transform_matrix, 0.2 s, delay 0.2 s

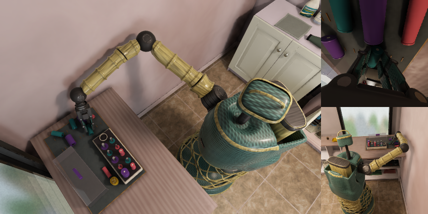R 841 -270 42, 5 43 -90, -97 -19 -14, 29. Base. Camera 571 294 1212, -14 -45 -88, -97 25 3
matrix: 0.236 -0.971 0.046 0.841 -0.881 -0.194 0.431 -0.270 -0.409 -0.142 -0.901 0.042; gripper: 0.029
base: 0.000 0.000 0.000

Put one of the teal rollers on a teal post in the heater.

matrix: 0.280 -0.958 0.068 0.837 -0.884 -0.230 0.406 -0.266 -0.374 -0.174 -0.911 0.062; gripper: 0.021
